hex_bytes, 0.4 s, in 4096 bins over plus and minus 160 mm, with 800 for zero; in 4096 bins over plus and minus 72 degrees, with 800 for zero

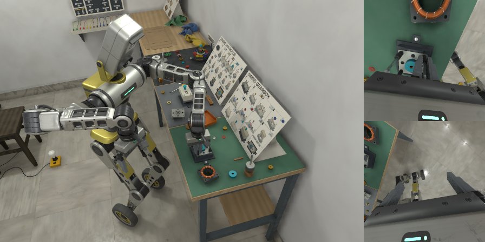R -217 762 644, 0 100 0, -50 0 -87, 110. L 31 993 870, 0 100 0, -98 0 -22, 11. Base. Camera 1055, -3 67 74, 100 5 0

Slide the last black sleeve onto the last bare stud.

80080080080080080000080180280A800800800C43800800800
